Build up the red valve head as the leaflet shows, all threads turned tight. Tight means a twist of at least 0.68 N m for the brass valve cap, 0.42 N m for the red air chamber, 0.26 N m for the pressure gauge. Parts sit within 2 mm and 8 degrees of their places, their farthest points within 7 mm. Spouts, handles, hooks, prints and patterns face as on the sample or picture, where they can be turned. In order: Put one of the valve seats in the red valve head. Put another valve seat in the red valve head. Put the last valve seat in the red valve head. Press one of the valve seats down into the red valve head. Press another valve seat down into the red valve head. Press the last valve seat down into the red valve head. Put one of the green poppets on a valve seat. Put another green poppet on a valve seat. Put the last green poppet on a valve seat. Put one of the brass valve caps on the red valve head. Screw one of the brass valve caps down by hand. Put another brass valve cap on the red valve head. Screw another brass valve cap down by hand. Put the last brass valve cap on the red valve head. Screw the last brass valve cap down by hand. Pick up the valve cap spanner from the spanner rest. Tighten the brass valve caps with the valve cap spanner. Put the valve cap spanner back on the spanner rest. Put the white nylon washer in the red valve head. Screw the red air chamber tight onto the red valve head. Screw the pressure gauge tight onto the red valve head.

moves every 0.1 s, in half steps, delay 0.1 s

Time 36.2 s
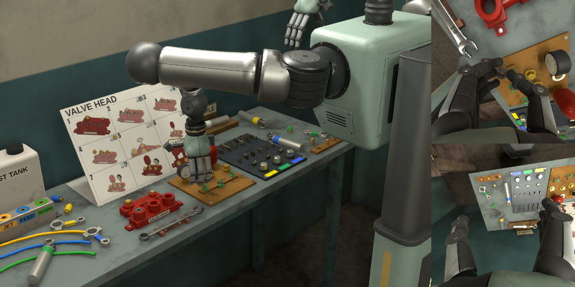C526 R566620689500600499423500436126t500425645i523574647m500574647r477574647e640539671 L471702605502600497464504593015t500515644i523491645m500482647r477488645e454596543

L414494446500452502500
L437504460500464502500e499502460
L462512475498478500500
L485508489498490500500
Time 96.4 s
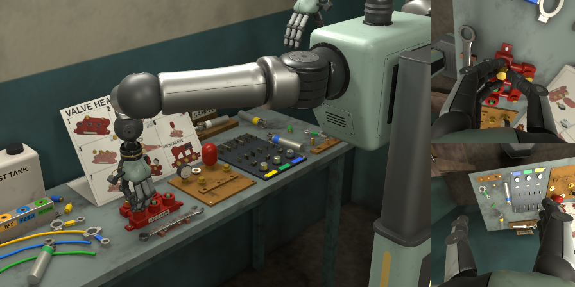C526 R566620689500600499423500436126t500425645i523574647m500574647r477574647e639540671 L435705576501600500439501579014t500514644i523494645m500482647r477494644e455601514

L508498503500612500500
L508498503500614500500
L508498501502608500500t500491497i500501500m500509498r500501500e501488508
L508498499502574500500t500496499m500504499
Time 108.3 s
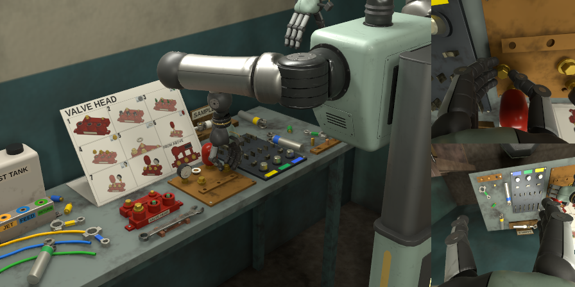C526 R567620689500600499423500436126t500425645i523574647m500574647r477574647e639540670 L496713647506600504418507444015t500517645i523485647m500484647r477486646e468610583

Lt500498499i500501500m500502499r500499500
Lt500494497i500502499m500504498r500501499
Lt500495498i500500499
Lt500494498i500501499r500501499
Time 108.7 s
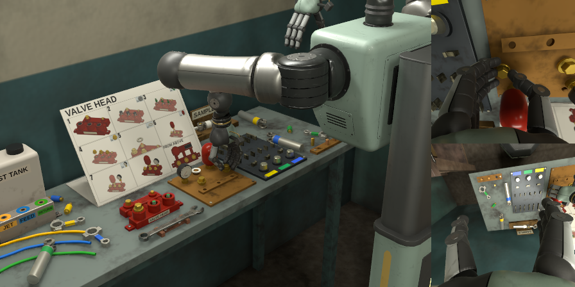C526 R566620689500600499423500436126t500425645i523574647m500574647r477574647e639540670 L496713647506600504418507443015t500516644i523488646m500483647r477487646e468610583

Lm500505499r500501500
Lt500494499i500501500m500506499r500501500
L500492498t500494498i500502500m500507498r500502500
L500482498t500494498
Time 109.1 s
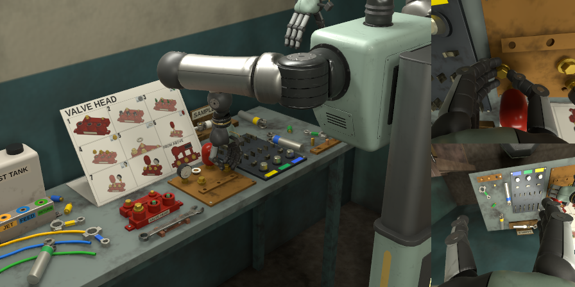C526 R567620689500600499423500436126t500425645i523574647m500574647r477574647e639540670 L496712647506600504418507443014t500515644i523489646m500483647r477489645e468610583

L500468498t500493498m500508498r500502500
L500452494500498500500
L487436479500488500500i500501500m500509498
L469428458500474500500m500510497r500501500e471448454
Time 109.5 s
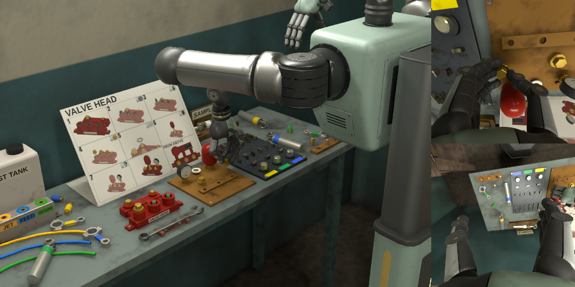C526 R567620689500600499423499436126t500425645i523574647m500574647r477574647e639540670 L495703645506600504420507441013t500514644i523490646m500482648r477490645e465605580

L447450435500460500500e463448432
L436480422500450500500e462476418
L432498416500448500500i500501499m500511496e461502406
L428502413500446500500e471508406
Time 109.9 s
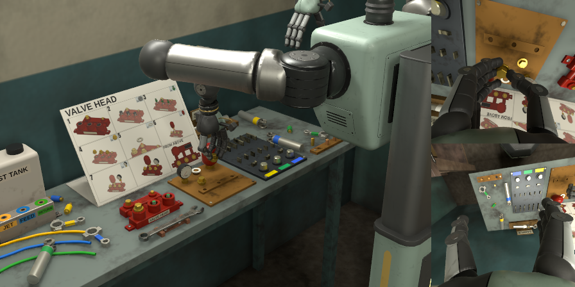C526 R566620689500600499423500436126t500425645i523574647m500574647r477574647e640540671 L480697627504600506449507414013t500514645i523491645m500483648r477491645e457599562

L430502415500446498500e477506405
L432502417500446500500e481506405
L434502416500446500500e490508408
L432504417498448500500e494506414
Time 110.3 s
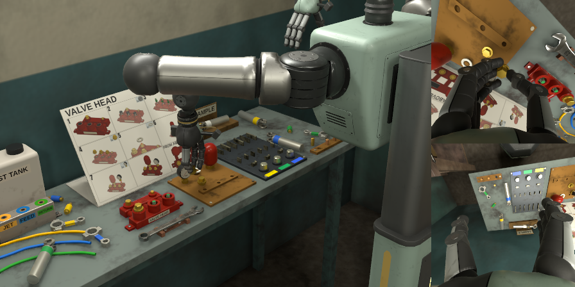C526 R566620689500600499423500436126t500425645i523574647m500574647r477574647e640540671 L465698609502600508488508401013t500514645i523492645m500483648r477491645e453600540

L432502415498446500500e498504414
L432502417500446500500e504504416
L432502417500448500500
L436502422498450502500
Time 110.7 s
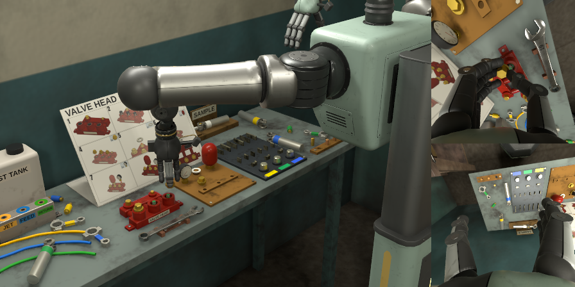C526 R566620689500600499423500436126t500425645i523574647m500574647r477574647e639540671 L452698593500600507523507403013t500514645i523492645m500483648r477491645e454601521

L454508441498462502500
L476516466500478500500
L491512485500490500500
hold
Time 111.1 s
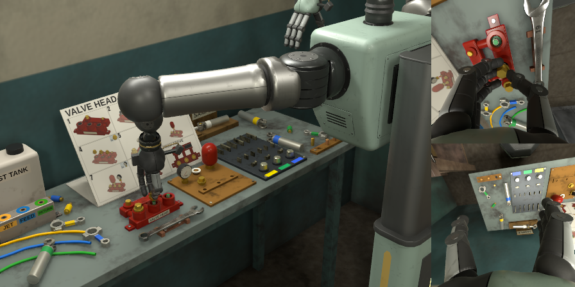C526 R566620689500600499423500436126t500425645i523574647m500574647r477574647e639540671 L445701584498600507542507409013t500514645i523492645m500483648r477491645e456603513

L502498502
hold
hold
L504504500
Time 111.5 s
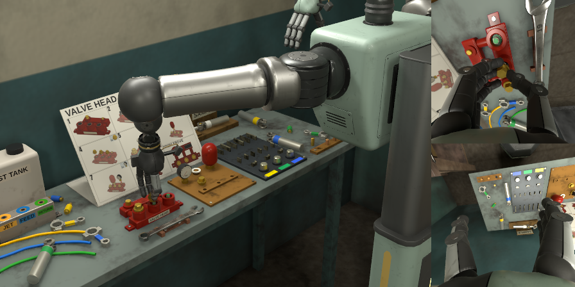C526 R566620689500600499423500436126t500425645i523574647m500574647r477574647e639540671 L445702585498600506542507409013t500514645i523492645m500483648r477491645e455603513

L502512498
L502514498
L502510500
L502506500
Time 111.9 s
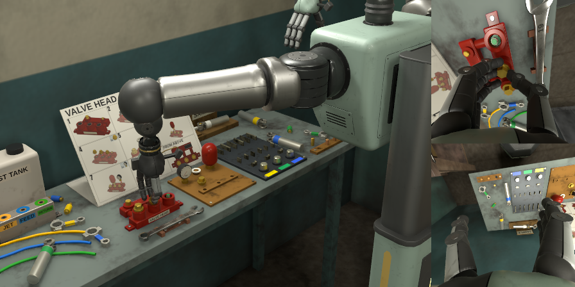C526 R566620689500600500423500436126t500425645i523574647m500574647r477574647e639539671 L445704585498600507542507409013t500514645i523492645m500484647r477491645e455604514

hold
hold
L500504500500544500500
L500504500500590500500t500490496i500502500m500512496r500503499e496492506
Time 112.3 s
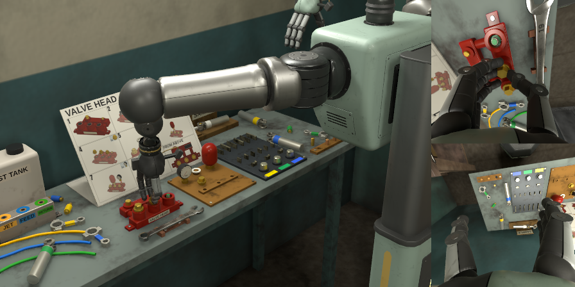C526 R566620689500600499423500436126t500425645i523574647m500574647r477574647e639540671 L445704585499600507521507403013t500514645i523492645m500484647r477491645e455604514

L498504500500608500500t500489496
L498504500498610500500
L498504502498610500500
L500504502500610500500
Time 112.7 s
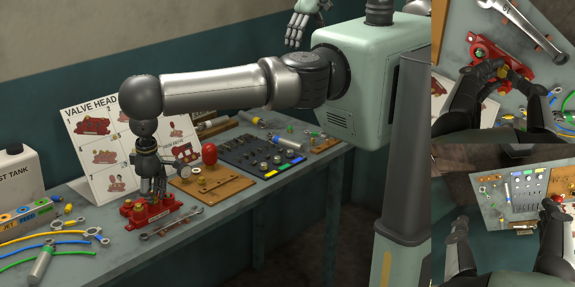C526 R566620689500600499423500436126t500425645i523574647m500574647r477574647e639540671 L445704585504600506453508412013t500514645i523493645m500484647r477493645e455602516

L500504502500610500500e496488526
L500504504498610500500
L502504504498610500500
L502504504500610500500
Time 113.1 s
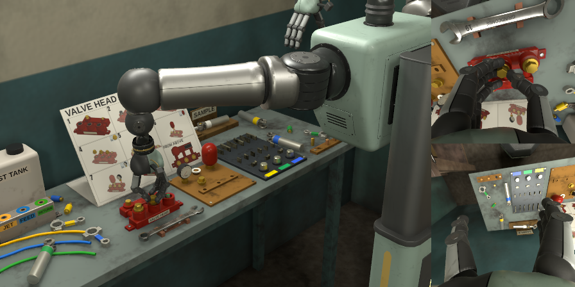C526 R566620689500600499423500436126t500425645i523574647m500574647r477574647e639540670 L444704585508600501402508483013t500514644i523494645m500483647r477494645e454600521

L504504504500608502500e496488530
L504504504500610502500
L504504502500610500500
L504504502500608500500e498486526
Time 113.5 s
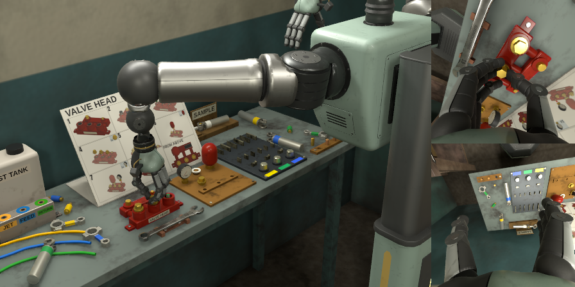C526 R566620689500600500423500436126t500425645i523574647m500574647r477574647e639540671 L445704586507600497414508551013t500513644i523494645m500483647r477494645e453597526

L506504502500608502500
L506504500500610502500
L506504500500608500500e498504506
L506504498500610500500
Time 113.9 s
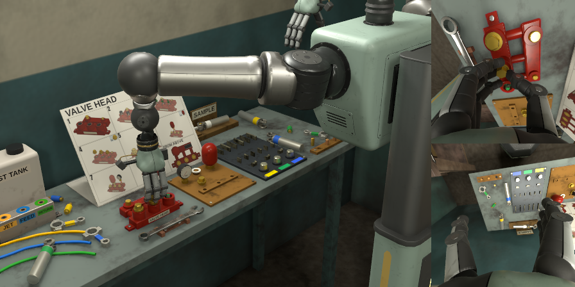C526 R566620689500600499423500436126t500425645i523574647m500574647r477574647e639540671 L445704586503600493476507597013t500513644i523494645m500482647r477494645e453595529

L504504498500610500500
L504504498500602500500t500493498i500501500m500510498e500504498
L502502498502566500500t500498499m500504499
Lt500501500i500499500m500500499
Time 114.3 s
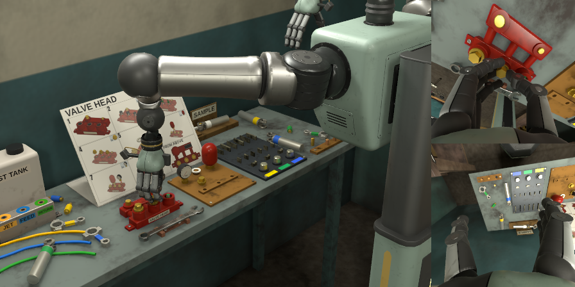C526 R567620689500600499423500436126t500425645i523574647m500574647r477574647e639540671 L446704586498600494542507590013t500513645i523494645m500482647r477494645e453596528

L500502498m500499500r500499500
Lt500501500i500498500r500498500
Lt500501500i500498500m500499500
Lt500504500i500496500m500497500r500496500
Lt500508500i500490501m500494500r500491501
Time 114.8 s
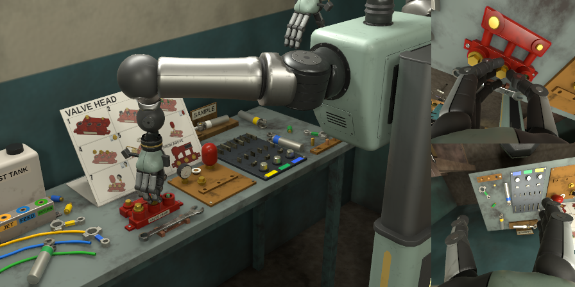C526 R566620689500600499423500436126t500425645i523574647m500574647r477574647e639540671 L446704586498600494544506590017t500515644i523492645m500480647r477492645e453596528

L502500498500482500500t500509500i500490501m500494499r500490501
L500498498500442500500t500508501i500491502m500498500r500491502
L500496500502408500500t500503500m500501499
L500498500502396500500m500503500r500497501
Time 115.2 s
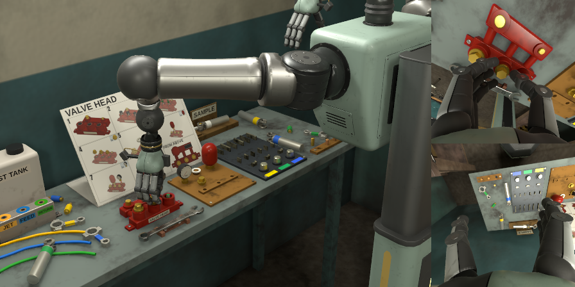C526 R566620689500600499423500436126t500425645i523574647m500574647r477574647e639540670 L445704586501600494507506600030t500523645i523481646m500475647r477482646e453597527

L500498500502398500500t500499500m500503500
L500498500502398502500i500499500m500503500e500506494
L500498498500398502500r500499500
L500500498500398500500
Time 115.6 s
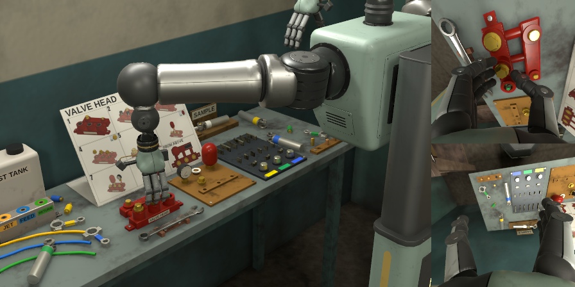C526 R566620689500600500423500436126t500425645i523574647m500574647r477574647e639539671 L445704586503600496443505582026t500522645i523480647m500478647r477480647e453600525

L500500498502398500500m500501500
L502498498502396502500
L502496496500396502500e501504488
L502498496500398502500
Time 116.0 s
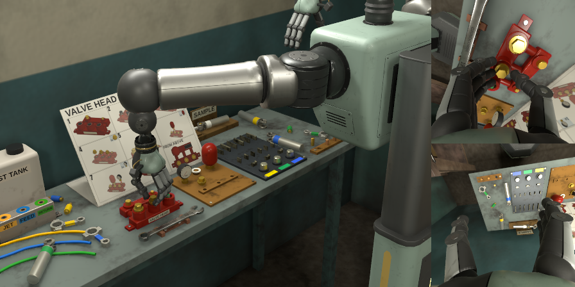C526 R566620689500600499423500436126t500425645i523574647m500574647r477574647e639540671 L445704585505600500401505510025t500522645i523480647m500479646r477480647e454602521

L502498498500398502500
L504498498500396502500
L504498498498396502500
L504498498498398500500e500506500
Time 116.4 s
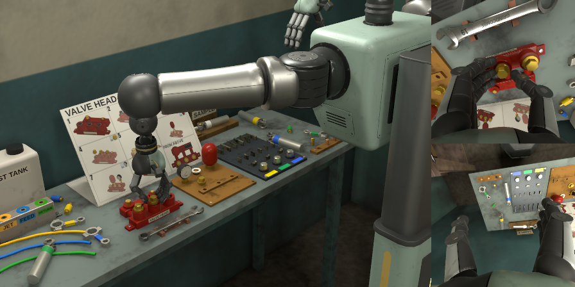C526 R566620689500600499423500436126t500425645i523574647m500574647r477574647e639540671 L445704585503600502416503446025t500522645i523480647m500480646r477480647e454604519

L504498498500398500500
L504498498500398502500
L504498498498398500500e498502506
L504498500498398500500
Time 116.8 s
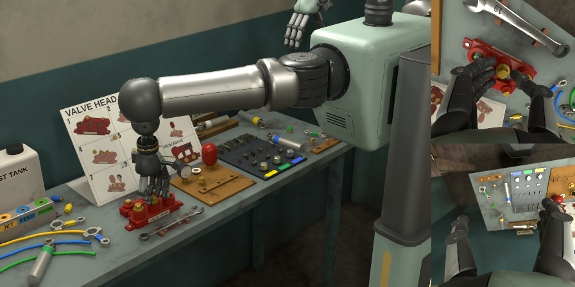C526 R566620689500600499423500436126t500425645i523574647m500574647r477574647e639540670 L445704585501600502486502401025t500522645i523480647m500480646r477480647e455605518

L504498500498398500500t500497500i500503500m500503500r500503500
L506498500498398500500t500495500i500505500m500505500r500505500
L504498500500416500500
L504498500500456500500t500495500i500505500m500499500r500505500
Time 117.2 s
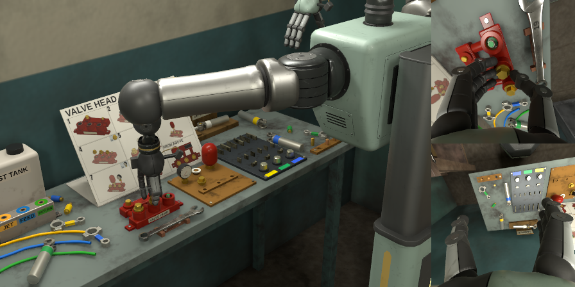C526 R566620689500600499423500436126t500425645i523574647m500574647r477574647e639540670 L445704585500600500550500413020t500519645i523483647m500482647r477483647e455607518

Lt500495500i500505500r500505500
Lt500495500r500505500
L502498500500520500500t500497499i500501499m500504499r500501499
L500498500500558500500t500497498i500500499m500506499r500500499e498490506
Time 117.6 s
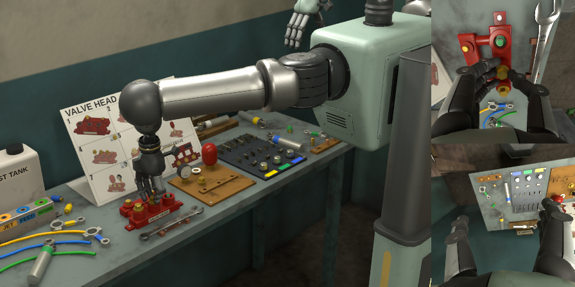C526 R566620689500600499423500436126t500425645i523574647m500574647r477574647e639540670 L446704585501600500555500416017t500515645i523488646m500481647r477488646e455607518

L500500500500590500500t500495498i500502499m500508499r500501499
L500500500500604500500t500494498m500506500r500502500
L500500500500604500500t500493498i500503500m500505499r500503500
L500500500500602500500t500492497m500505499
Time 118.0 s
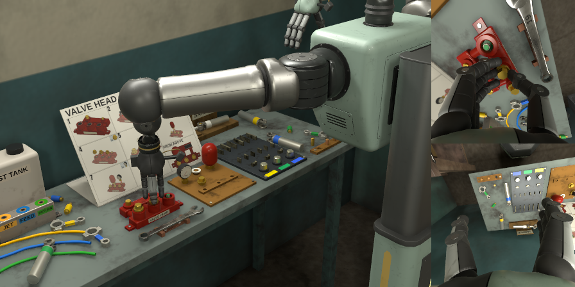C526 R566620689500600499423500436126t500425645i523574647m500574647r477574647e639540670 L445704585501600500496500400015t500516645i523489646m500483647r477489646e454605519

L500500500500602500500t500491496i500502499m500506498r500502499e499492508
L500500500500602500500t500490496i500502499r500502499
L500500502500604502500
L502500502500602502500t500489496i500502500m500508498r500502500e497492510
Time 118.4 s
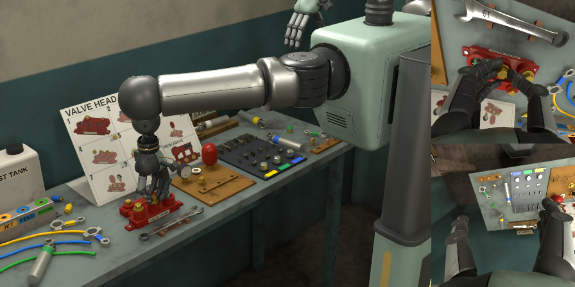C526 R566620689500600500423500436126t500425645i523574647m500574647r477574647e639540671 L445704585501600501428501431014t500515645i523491645m500483646r477491645e454604519

L502500504500602502500
L502500504500604500500t500488495i500502499r500502499
L502500504500602500500
L504500504500602502500e497490510
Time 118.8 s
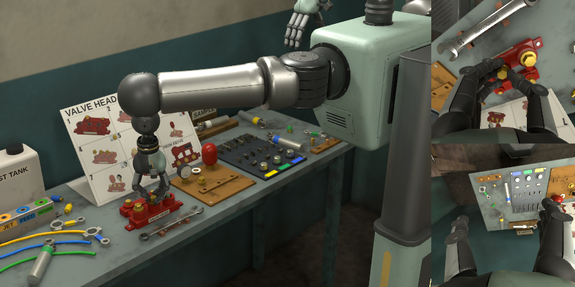C526 R566620689500600500423500436126t500425645i523574647m500574647r477574647e639540671 L445704585502600501400502500014t500514645i523493645m500483647r477493645e454602520

L504500504500604502500
L504500502500604502500
L506500502500602502500m500510497
L506500502500604502500e499492508
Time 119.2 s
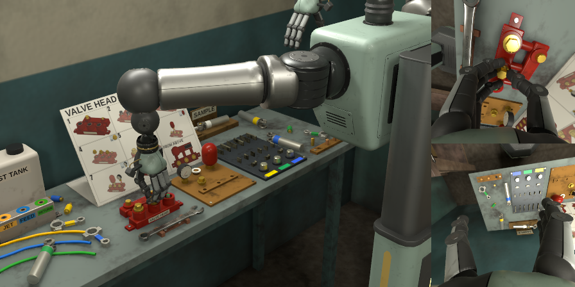C526 R566620689500600499423500436126t500425645i523574647m500574647r477574647e639540671 L445704585501600500429501570014t500514645i523494644m500483647r477494644e454601521

L506500500500602500500
L506500500500602500500
L506500500502604500500e501492508
L506500498502604500500
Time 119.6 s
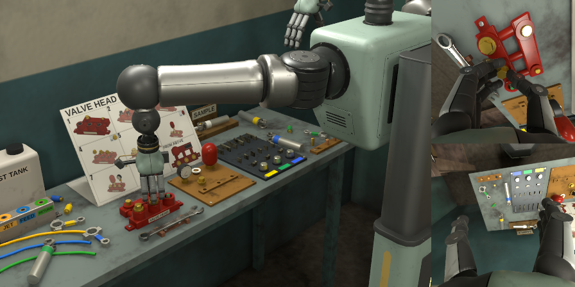C526 R566620689500600499423500436126t500425645i523574647m500574647r477574647e639540671 L445704586501600500496500600013t500514645i523494644m500483647r477494644e454599522

L504500498502586500500t500494497m500506498
L504498498500542500500t500499500m500501500
Lt500501500m500499500r500499500
Li500499500
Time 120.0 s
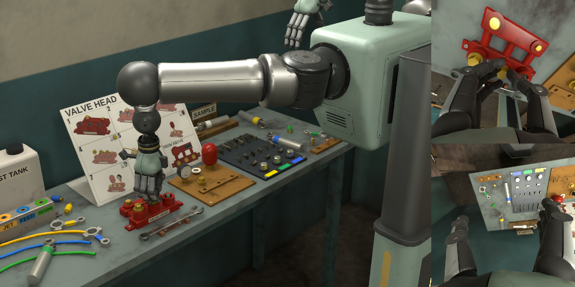C526 R566620689500600499423500436126t500425645i523574647m500574647r477574647e639540671 L445704586501600500544500590015t500515645i523494644m500482647r477494644e454598522

Lt500501500i500498500m500499500r500498500
Lt500501500i500497500m500499500r500498500
Lt500504499i500495500m500495500r500495500
Lt500506500i500490502r500490502
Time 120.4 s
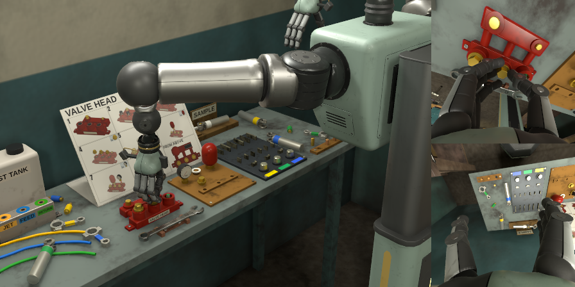C526 R566620689500600499423500436126t500425645i523574647m500574647r477574647e639540671 L445704586501600500544500590018t500517645i523492644m500481647r477492644e454598522

Lt500506500i500490502m500497500r500490502
Lt500503500i500492502m500500499r500492502
L504498502i500495501m500502500r500495501
Li500497501m500502500
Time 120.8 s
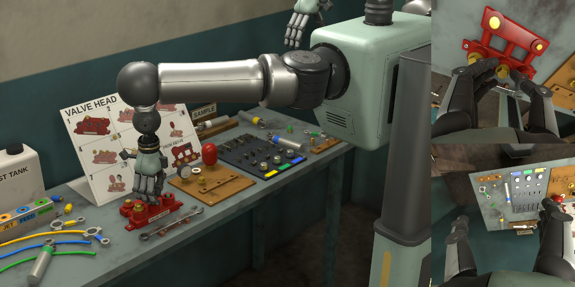C526 R566620689500600499423500436126t500425645i523574647m500574647r477574647e639540671 L446704586501600500544500590026t500522645i523482646m500478646r477482646e454598522

hold
hold
L502498498500456500500
L502498500500412500500e498504500
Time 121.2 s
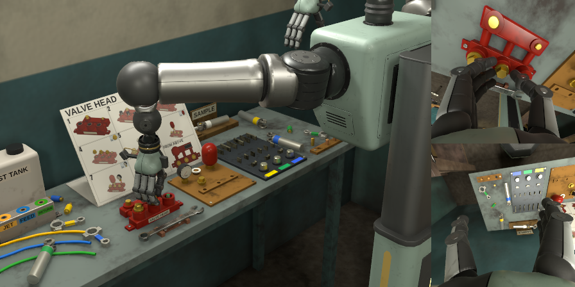C526 R566620689500600499423500436126t500425645i523574647m500574647r477574647e639540671 L446704586501600500540500591025t500522645i523480647m500479647r477480646e454598522

L502498500500396502500
L502498500500396502500
L502500498500394500500
Re496502500 L502498500502394500500e500506500
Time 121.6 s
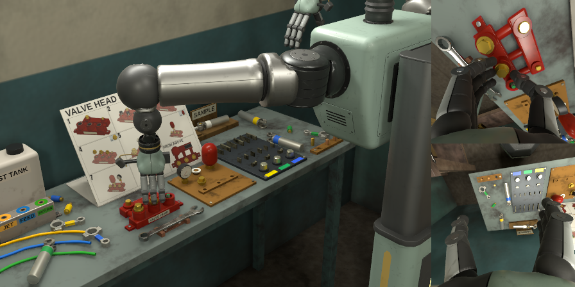C526 R566620689500600499423500436126t500425645i523574647m500574647r477574647e639539671 L445704586501600500465500594025t500522645i523480647m500479647r477480646e454600521

L502498498500394500500
L502498498500394500500
L502498498500394500500
L502498500500394500500e498506502
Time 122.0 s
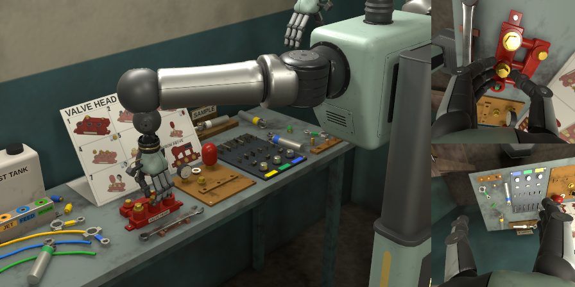C526 R566620689500600499423500436126t500425645i523574647m500574647r477574647e639539671 L445704586501600500409501541025t500522645i523480647m500479647r477480646e454602520

L502498500500396500500
L502498500500396500500
L504498498500392500500
L504498498500394500500e498504504
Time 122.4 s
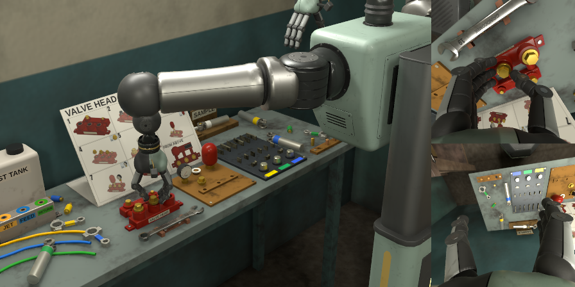C526 R566620689500600499423500436126t500425645i523574647m500574647r477574647e639540670 L445704586501600500407501464025t500522645i523480647m500479647r477480646e454604520

L504498498500394500500
L502498500500394500500
L504500498500394500500
L504498498500394500500e500504500
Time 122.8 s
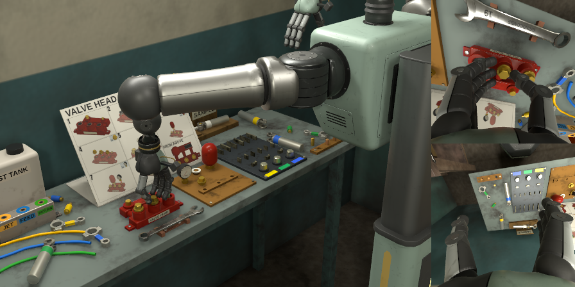C526 R566620689500600499423500436126t500425645i523574647m500574647r477574647e639540671 L446704585501600500470500405025t500522645i523480647m500479647r477480646e454605519

L504500498500394500500
L502498500500396500500t500499500i500502500m500502500r500501500
L504498500500394500500t500495500i500505500m500505500r500504500
L502498500500400500500m500505500e498502506
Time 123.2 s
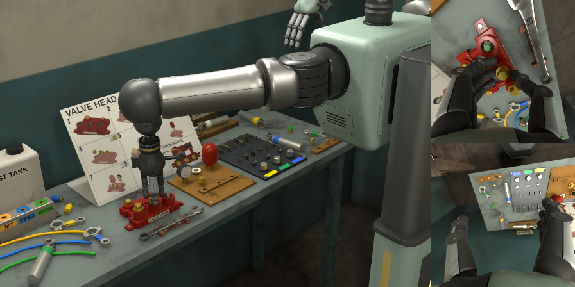C526 R566620689500600499423500436126t500425645i523574647m500574647r477574647e639540671 L446704585501600500537500407023t500521645i523481647m500480647r477481646e454607519

L502498500500440500500i500505500m500505500r500504500
L502498498500478502500t500496500i500505500m500500499r500504500
L504500498t500496500r500504500
L504500498500506500500t500501500r500504500
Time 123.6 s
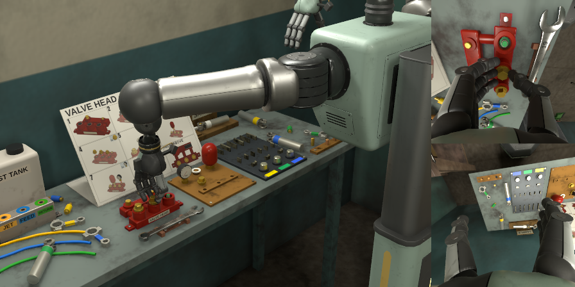C526 R566620689500600499423500436126t500425645i523574647m500574647r477574647e639540671 L446704585500600500569500427017t500517645i523487647m500482647r477486646e454606519

L502500498500544500500t500497498i500501499m500504499r500500499
L500500500500584500500t500492497i500503499m500507499r500502499
L502498500500604500500t500495498i500501499m500506499r500499499
L502498500500606500500t500495498r500501500
